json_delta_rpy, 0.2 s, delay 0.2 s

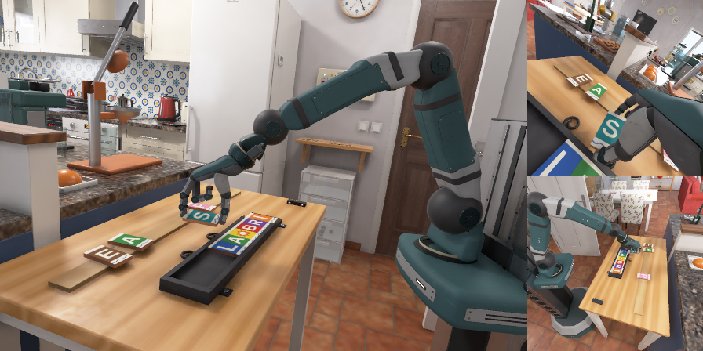R 639 99 62, 6 22 -97, 99 -16 2, 49, tips 15 3 124, 15 88 125, 6 45 62. Camera 512 761 308, 1 -98 -22, -99 -3 10

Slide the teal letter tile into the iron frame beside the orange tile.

{"arm": {"position": {"x": -26.9, "y": -35.3, "z": 0.3}, "rotation": {"roll": -1.9, "pitch": 0.4, "yaw": -1.2}, "grip": 0.34}}
